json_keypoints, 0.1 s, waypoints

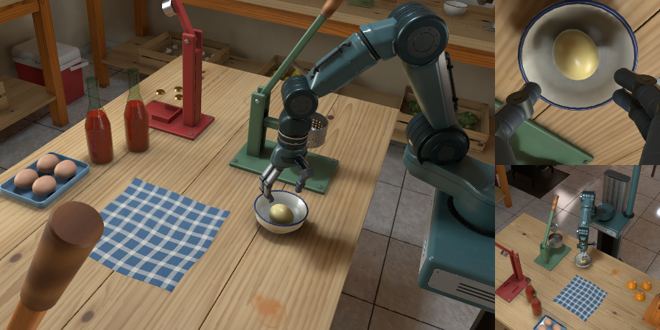R 458 72 91, 1 0 -100, 68 73 0, 58, tips 0 -37 122, 10 35 123, -10 36 123. Camera 268 850 712, 28 -77 -58, -92 -39 8
{"arm": {"points": [457.1, 72.2, 210.6, 431.2, 43.4, 90.5, 484.3, 100.7, 90.8], "thumb": [0.0, -37.1, 122.4], "index": [9.7, 35.1, 123.2], "middle": [-9.7, 35.6, 123.2]}}

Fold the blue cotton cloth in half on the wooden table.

{"arm": {"points": [459.3, 77.1, 210.6, 433.3, 50.2, 90.4, 486.4, 104.7, 90.8], "thumb": [0.0, -34.9, 122.4], "index": [9.7, 33.3, 123.2], "middle": [-9.7, 33.6, 123.1]}}
